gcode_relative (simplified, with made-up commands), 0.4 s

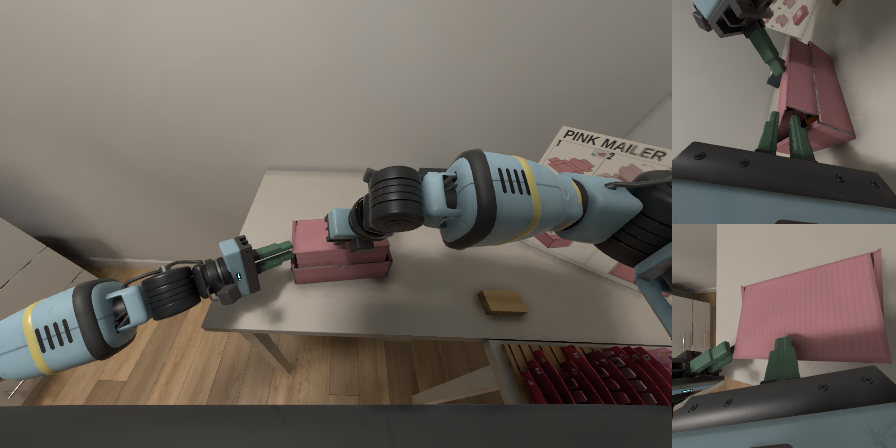R 489 -7 134, 36 35 -86, 23 -93 -28, 0. L 472 106 116, 54 -82 -20, -32 2 -95, 15. Base. Head 0 48. Camera 190 0 516, 67 0 -74, 0 -100 0

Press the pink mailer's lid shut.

T1 G91 G1 X-6.3 Y-1.3 Z-23.3
T2 G91 G1 X-15.2 Y21.5 Z5.9
